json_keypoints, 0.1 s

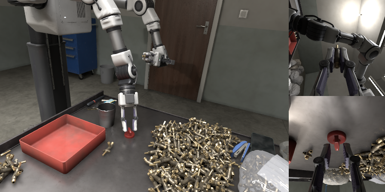R 661 -293 38, 32 -38 -87, 76 65 0, 26. L 591 -32 258, -2 -96 27, -3 27 96, 10. Camera 954 -837 459, -37 83 -42, 90 43 7
{"right": {"points": [622.1, -248.3, 142.6, 643.4, -308.4, 38.5, 678.1, -278.5, 38.4]}, "left": {"points": [593.7, 82.9, 224.9, 590.8, -28.3, 272.4, 591.8, -36.7, 243.3]}}

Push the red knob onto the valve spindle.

{"right": {"points": [621.7, -248.5, 134.5, 643.3, -308.5, 30.3, 677.9, -278.6, 30.3]}, "left": {"points": [593.6, 82.9, 225.2, 590.9, -29.8, 267.6, 591.6, -35.3, 248.4]}}
